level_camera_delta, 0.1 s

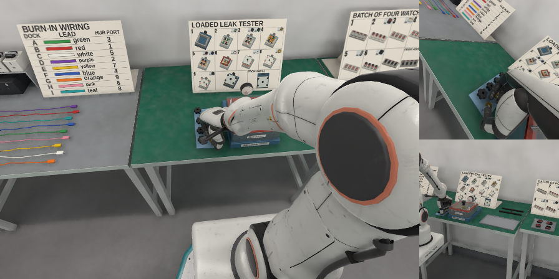R 7 661 477, -1 100 0, -47 0 88, 10, tips 24 44 155, 25 89 157, 8 61 105, -14 57 94, -30 56 85. Base. Head -6 54. Camera 673, 0 81 59, 100 0 0

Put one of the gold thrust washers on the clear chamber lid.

R500500500500500500498t500502500i500497500m500500500r500500500l500500500 B500500500 E500500
